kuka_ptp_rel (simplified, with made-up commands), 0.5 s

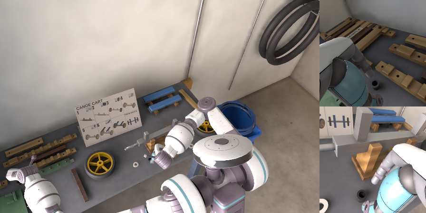R joints 99 18 -105 129 41 -114 160, 499 63 77, 19 19 -96, 70 -71 0, 26, tips 22 26 153, 22 90 155, 9 54 93. L joints 62 72 -41 68 53 -52 65, 745 822 91, 23 -14 -96, -51 -86 1, 26, tips 22 -26 153, 22 -90 155, 8 -55 92. Torso joints 480. Base. Camera -267 619 1758, 51 -37 -77, -51 -86 8

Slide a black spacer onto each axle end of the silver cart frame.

R: GRIP(26.0)
L: PTP_REL {A1 -0.11, A2 -0.91, A3 0.41, A4 -3.85, A5 1.41, A6 1.96, A7 -3.17}
L: GRIP(26.3)
